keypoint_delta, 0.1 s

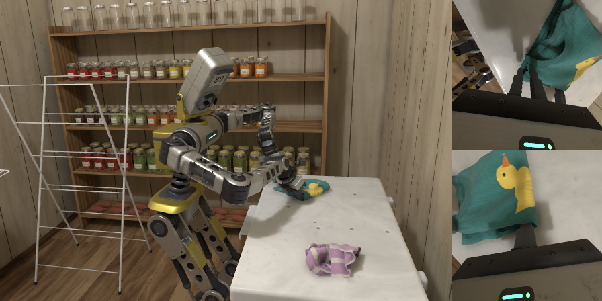R 277 667 1463, 46 82 34, 60 -1 -80, 0. L 201 645 1596, 22 95 -24, 78 -32 -53, 16. Base. Camera 1535, -1 30 95, 100 4 0

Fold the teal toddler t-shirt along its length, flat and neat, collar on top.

R500502500500500500500500500 L499501503499500499499500500 B500500500
